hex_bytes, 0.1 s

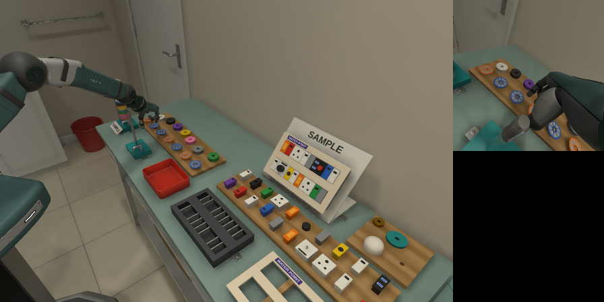R -352 602 1070, -19 97 16, 68 1 73, 37, tips 15 11 125, 15 83 126, 6 43 74. Base. Camera 718, -1 58 81, 100 1 0

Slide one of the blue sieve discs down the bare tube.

8328C388D7CC8798809D2800800800800800800800800800800800800
